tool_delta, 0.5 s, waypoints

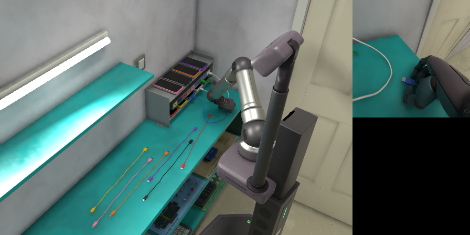R 324 1362 1726, -5 90 43, 99 0 11, 14, tips 17 27 106, 17 68 108, 6 43 75, -10 40 66, -22 39 60. Base. Camera 2165, 1 64 77, 100 -1 0

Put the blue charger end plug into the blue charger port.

R497500507500501500493t500505500i500495500m500500500r500500499l500500500 B500500500
